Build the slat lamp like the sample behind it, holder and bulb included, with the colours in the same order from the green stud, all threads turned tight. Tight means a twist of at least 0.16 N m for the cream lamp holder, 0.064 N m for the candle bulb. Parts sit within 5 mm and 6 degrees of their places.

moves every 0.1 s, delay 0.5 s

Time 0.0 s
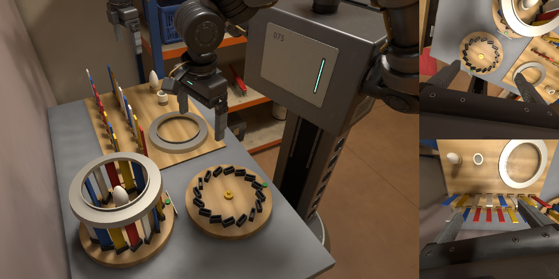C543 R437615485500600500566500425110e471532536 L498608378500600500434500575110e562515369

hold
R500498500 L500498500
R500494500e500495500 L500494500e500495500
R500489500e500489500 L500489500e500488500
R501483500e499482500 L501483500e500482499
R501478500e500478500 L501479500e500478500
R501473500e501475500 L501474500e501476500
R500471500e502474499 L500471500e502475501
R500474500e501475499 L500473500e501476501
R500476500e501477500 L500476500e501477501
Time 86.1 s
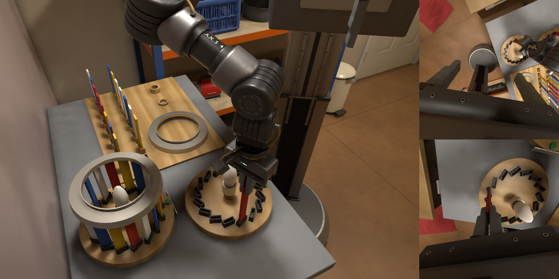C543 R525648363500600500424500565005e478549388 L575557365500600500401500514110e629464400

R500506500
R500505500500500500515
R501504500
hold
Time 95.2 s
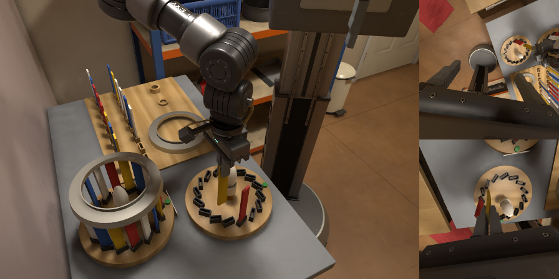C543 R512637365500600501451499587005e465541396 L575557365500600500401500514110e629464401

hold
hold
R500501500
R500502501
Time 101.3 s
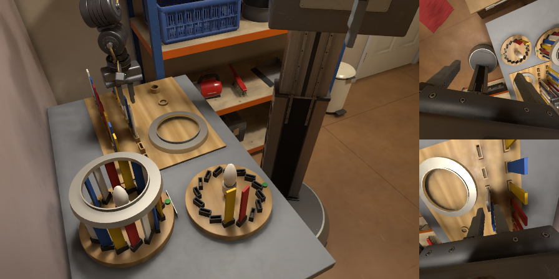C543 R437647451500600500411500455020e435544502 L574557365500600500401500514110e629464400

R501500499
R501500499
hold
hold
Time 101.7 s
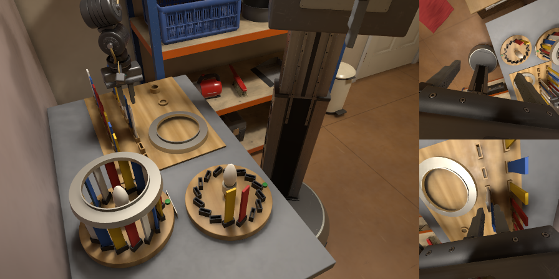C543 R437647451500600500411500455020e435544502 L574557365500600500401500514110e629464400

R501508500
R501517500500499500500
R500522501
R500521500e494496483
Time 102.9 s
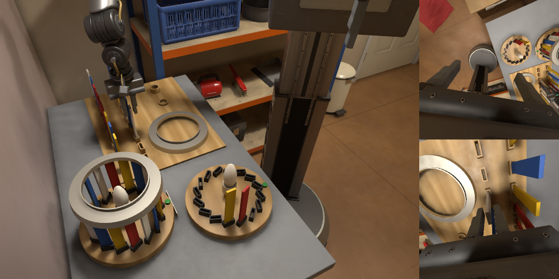C543 R437657451500600500411500454020e433544494 L574557365500600500401500514110e629464400

hold
R500489500
R501478499
R504470497500501500500
R510469492500502500500
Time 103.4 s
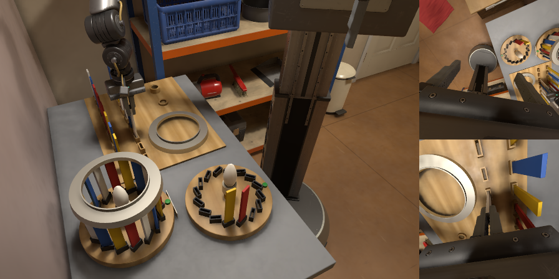C543 R437658451500600500411500454005e432544494 L574557365500600500401500514110e629464400

R521470482500503500500
R531472471501505500500
R540476462501507500500
R545480458500509500500
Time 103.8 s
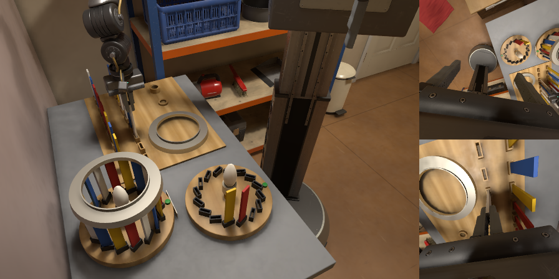C543 R438652451500600500411500454005e433543497 L574557365500600500401500514110e629464400

R548482456500510500500
R549483456500510499500
R548482457500511499500
R548480458500512500500e507493422 Le501500500
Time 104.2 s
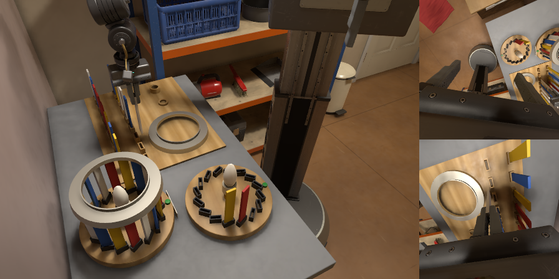C543 R447640442499600500409499459005e433542495 L574556365500600500401500514110e629464400

R547476458500512500500e514478420 Le501500500
R546473459500512500500e522464422
R546470460501512500500e529455427
R545470461501513500500e533458436
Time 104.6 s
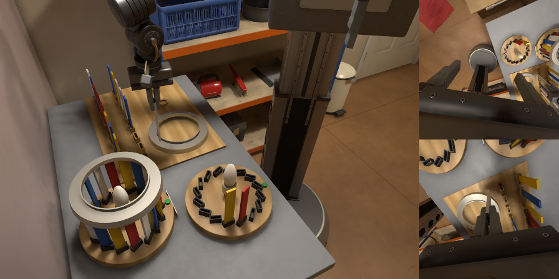C543 R466633425500600500404500472005e429543471 L574557365500600500401500514110e629464400

R546471461500513500500e536466443
R548475461500512499500e541473448
R550482460500512499500
R551490459499512500500
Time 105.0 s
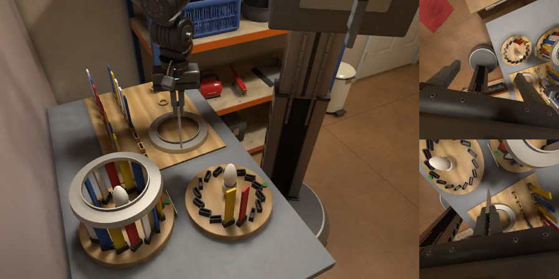C543 R485623408500600500401500488005e435536440 L574557365500600500401500514110e629464400

R550504461499511500500
R547517463500510499500
R538530468500509499500
R529537474499507500500
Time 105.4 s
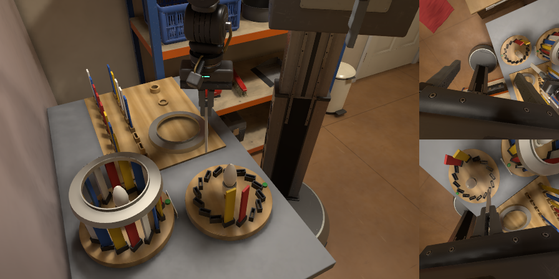C543 R503612392500600501400500505005e449521415 L574556365500600500401500514110e629464400

R519540482499506500500e525528480
R513541487499505500500
R508542491499505500500
R506543494e508539494
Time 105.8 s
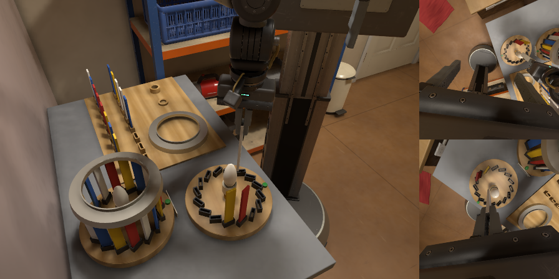C543 R523615376500600501402500520005e468520396 L575557365500600500401500514110e629464400

R503538497499502500500e504534498
R501529499e501524500
R500514499e501510500
R499507501500500500500e500505500
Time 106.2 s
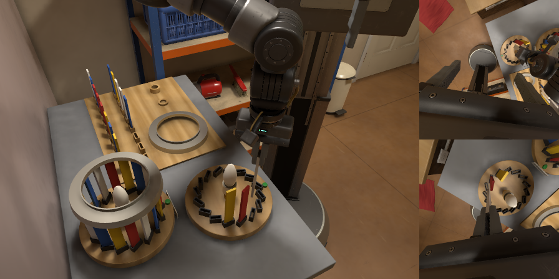C543 R531631369500600501404499528005e480532387 L574557365500600500401500514110e629463400

hold
hold
hold
hold
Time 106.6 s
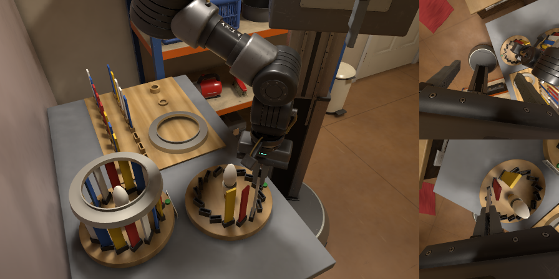C543 R532645367500600500405500531005e483544385 L574557365500600500401500514110e629463400

hold
R501501501
R501502501
R501504501
R500505500
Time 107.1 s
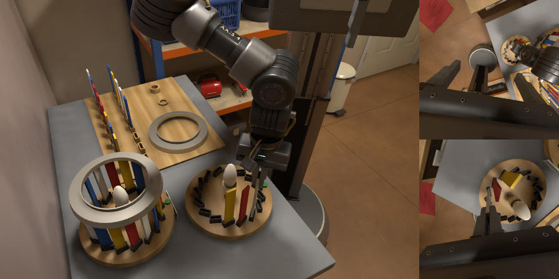C543 R532645367500600500405500531005e483545385 L575557365500600500401500514110e629464401

R500505500
R500505500
R500505500
R500505500
R500505500
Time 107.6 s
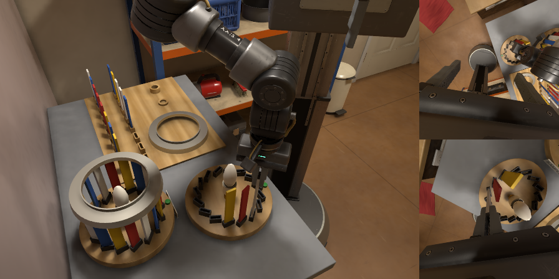C543 R532646368500600500405500531005e483546385 L574557365500600500401500514110e629464401

R500505500
R500505500
R500505500
R500506501
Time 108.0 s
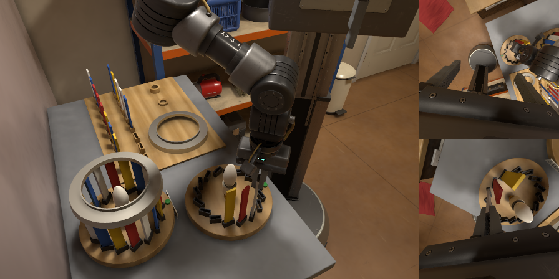C543 R532649368500600500405500531005e483548385 L574557365500600500401500514110e629464401

R501505501500500500515
R501503500
hold
hold
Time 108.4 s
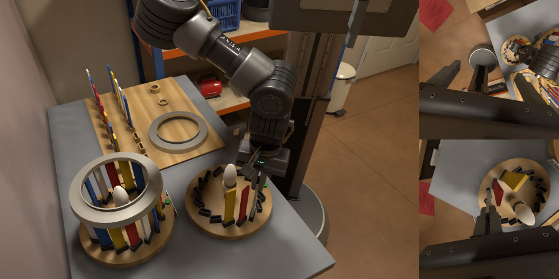C543 R532651368500600500405500531005e484549385 L574557365500600500401500514110e629464401

hold
hold
hold
hold
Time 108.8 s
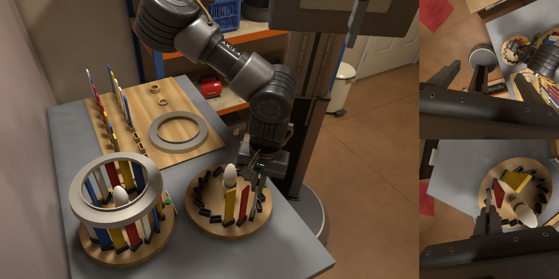C543 R532653368500600500405500531007e484551385 L574557365500600500401500514110e629464401

R499500501
hold
hold
hold
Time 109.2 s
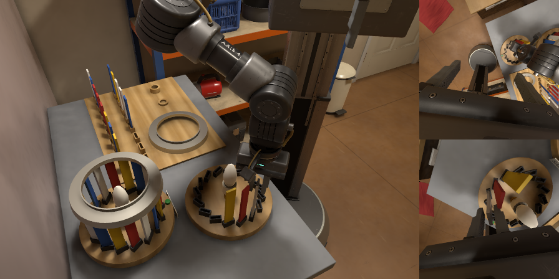C543 R532653368500600500405500531020e484551385 L574557365500600500401500514110e629464401

hold
R500489500
R500479500
R499471501
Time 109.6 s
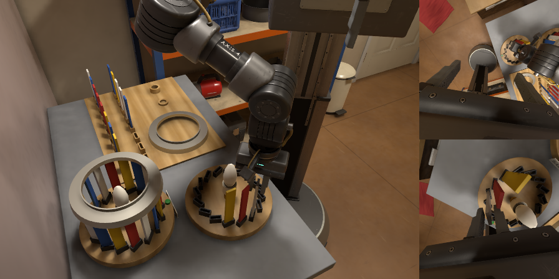C543 R532653368500600500405500531020e484551385 L575557365500600500401500514110e629464401

R495470506500499500500
R486470514500497500500
R475472524501496500500
R464477534501494500500e462479524
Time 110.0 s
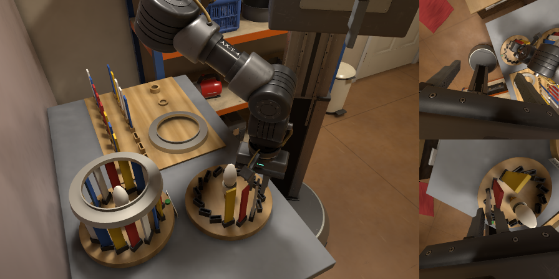C543 R532652368500600500405500531020e483550385 L574557365500600500401500514110e629464401

R456482540500492500500e455481532
R453487544500490500500
R452491546501489500500
R452495547501488500500
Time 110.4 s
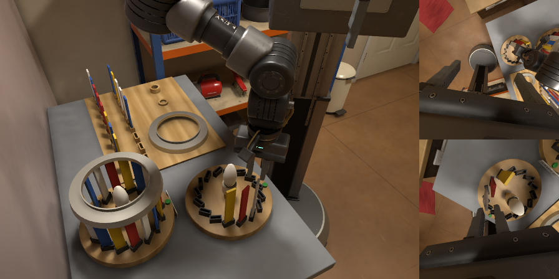C543 R530640370500600500404500529020e479542387 L575557365500600500401500514110e629464401

R452499546500488500500
R452502546500488500500
R452503545501488501500
R451503546501488501500
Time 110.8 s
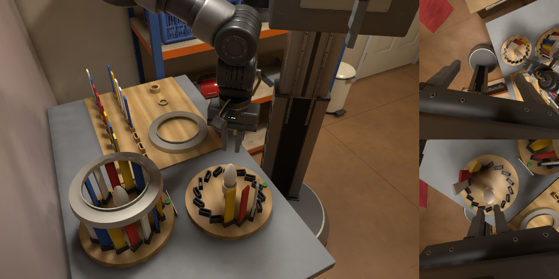C543 R514632385500600499402500519020e462535399 L574557365500600500401500514110e629464400

R452502546500488500500
R452502546500487500500
R452502546500487500500
R453501545500488500500
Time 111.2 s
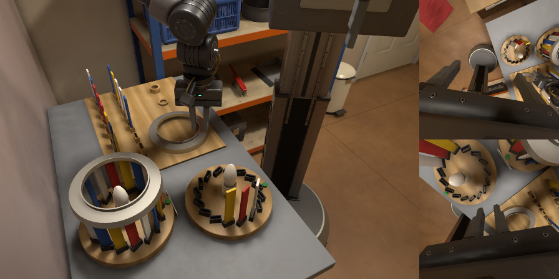C543 R494631404500600499400500502020e442536423 L574557365500600500401500514110e629464400

R453502546500488500500
R453504545500489501500e513505578
R452507546501489501500e516491565 Le500500501
R452510545501490501500e515481551
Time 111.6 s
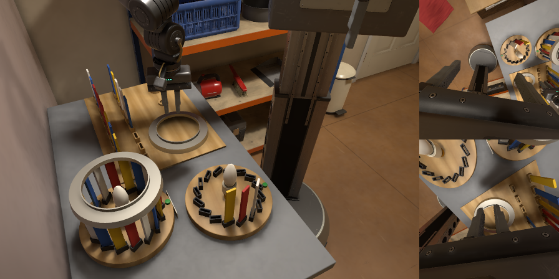C543 R474632423500600500401500485020e430540458 L574557365500600500401500514110e629464400

R452514543500490501500e516483542
R458520538500492501500e512491529
R466524532500494501500e508499518
R479525520e503503507
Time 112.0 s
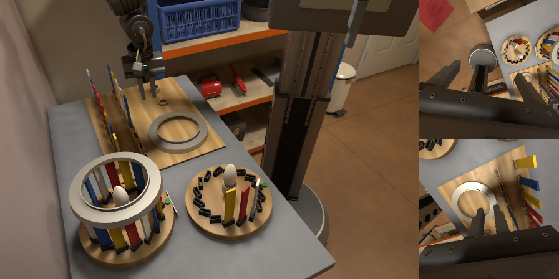C543 R455633441501600499405501469020e432545494 L574557365500600500401500514110e629464400

R489522510
R497513503
R500504500
hold
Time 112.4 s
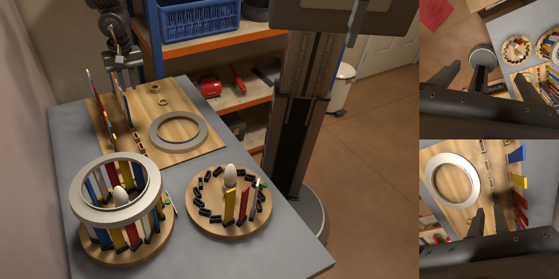C543 R436638459500600500410500457020e439539511 L575557365500600500401500514110e629464400

R501500500
hold
R500505500
R501513500
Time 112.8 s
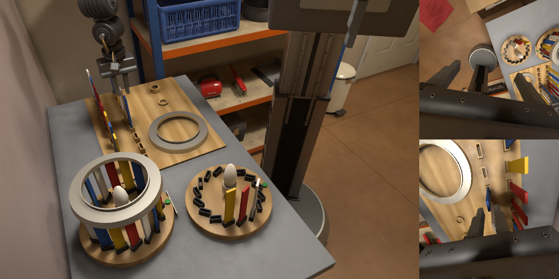C543 R430647465500600500411500455020e439540512 L574557365500600500401500514110e629464401

R501519500
R501521500
R500518500
R500512500
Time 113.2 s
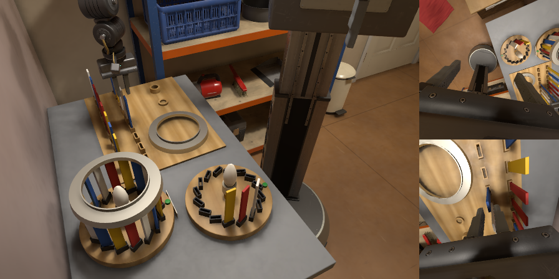C543 R430647465499600500411500455020e439540512 L575557365500600500401500514110e629464401

R500506500500500500480
R501503500
R501502500
hold
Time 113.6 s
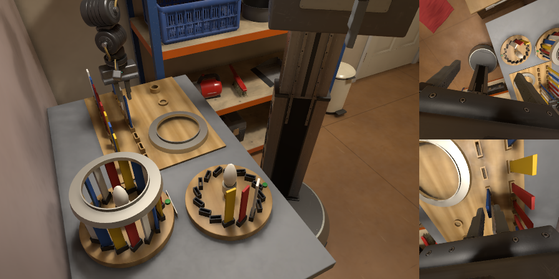C543 R430654465500600500411500455020e437541508 L574557365500600500401500514110e629464401

R500500500
hold
hold
hold
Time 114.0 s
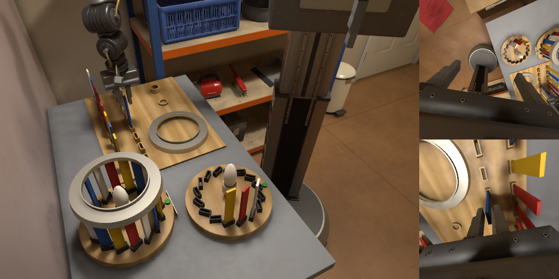C543 R430658464500600500411500455016e436542505 L574557365500600500401500514110e629464401

hold
R500490500e504500511
R501478500
R504469496499502500500
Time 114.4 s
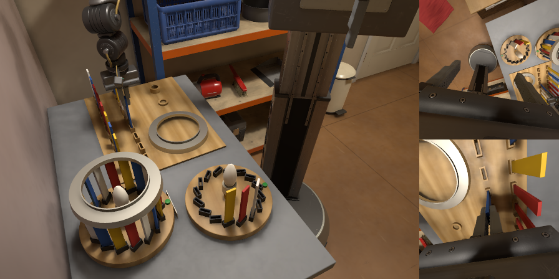C543 R431658464500600500411500455005e436542505 L574557365500600500401500514110e629464401

R508466491500505500500
R516466479500510500500
R525469467501516500500
R533475456500521500500
R537479450500526499500
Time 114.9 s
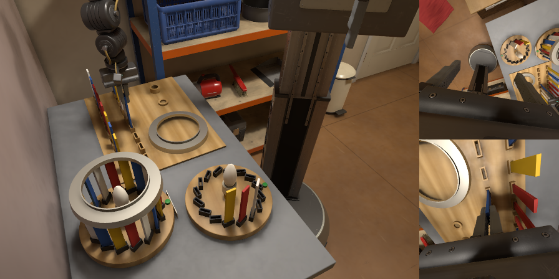C543 R431654464500600500411500455005e438542509 L574557365500600500401500514110e629464401

R539484448500529499500
R540488448500531500500
R540492449500532500500
R540495448500533500500
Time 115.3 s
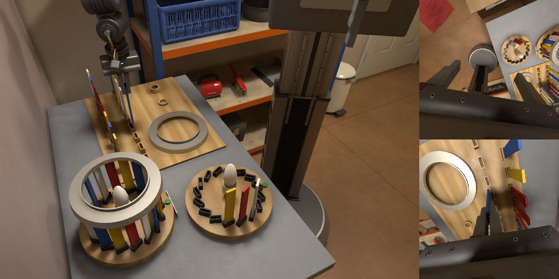C543 R436640457499600500406499467005e438539509 L575556365500600500401500514110e629464400

R541496448500534500500
R541496448500535500500e505501422
R541495448500535499500e512491421
R541494447500535499500e519480421 Le500501499
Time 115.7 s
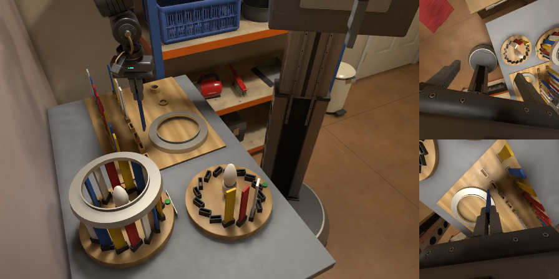C543 R452633437500600500400500505005e431541488 L574557365500600500401500514110e629464401

R541495448500534500500e525479425
R540496448500533500500e531486431
R540501449500531500500
R540505448499529500500
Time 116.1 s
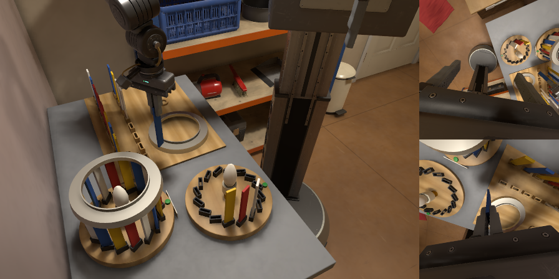C543 R468632416500600500413500549005e430544458 L574557365500600500401500514110e629464401

R540511449499527500500
R537517451499524500500
R532523458500519500500
R525526468499513500500
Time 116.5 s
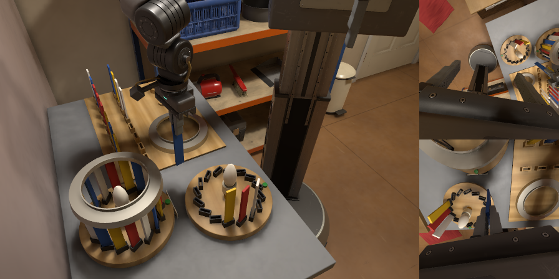C543 R484630394500600501445499584005e440537427 L574557365500600500401500514110e629464400

R515526481499507500500
R506522492
R500513499
hold
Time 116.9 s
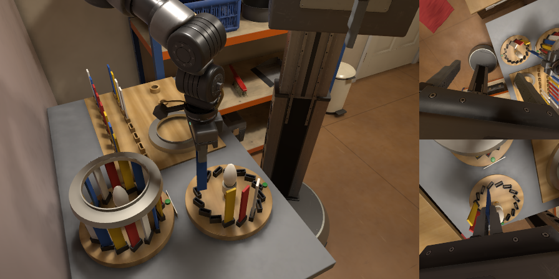C543 R500634373500600501480499598005e455540405 L574557365500600500401500514110e629464400

hold
hold
hold
R500501500
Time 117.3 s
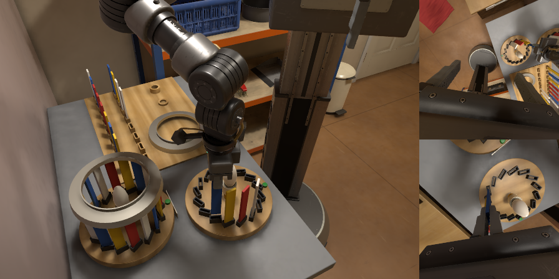C543 R507644364500600501492499600005e465548397 L575557365500600500401500514110e629464400

R500502500
R500504501
R500504500e501498499
R500505500e501499499
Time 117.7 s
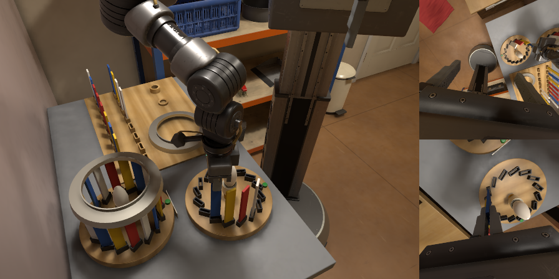C543 R507645364500600500492500600005e465548397 L574557365500600500401500514110e629464400

R501505500
R501506501
R500505500
R500505500
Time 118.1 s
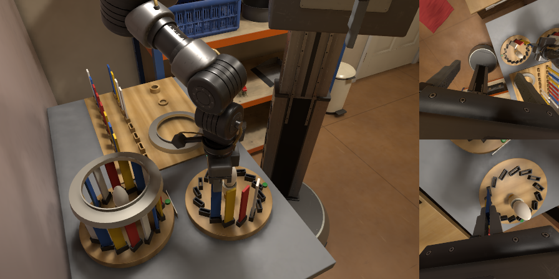C543 R507646364500600500492500600005e465549397 L574557365500600500401500514110e629464400

R500505500
R500505500
R500505500
R500505500
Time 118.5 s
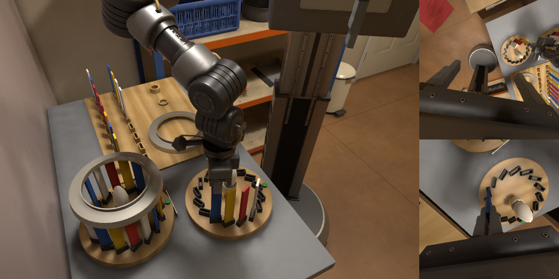C543 R507648364500600500492500600005e465549396 L575557365500600500401500514110e629464400

R501505500
R500504500500500500515
R500502500
hold
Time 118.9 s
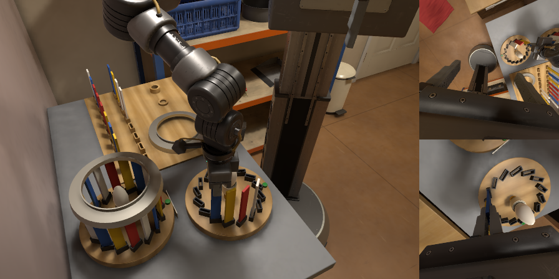C543 R507650364500600500492500600005e466551396 L574557365500600500401500514110e629464400

hold
hold
hold
hold
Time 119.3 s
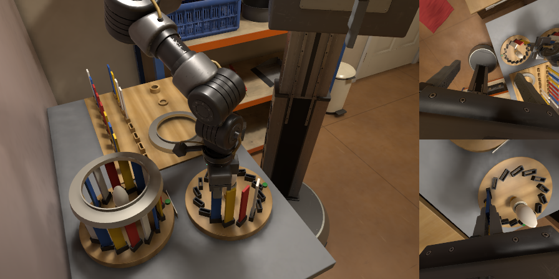C543 R507653364500600500492500600010e466552396 L574557365500600500401500514110e629464400

hold
hold
hold
hold
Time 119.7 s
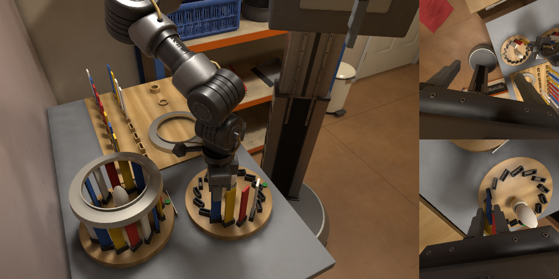C543 R507653364500600500492500600020e466552396 L574557365500600500401500514110e629464400

hold
hold
hold
R500490500
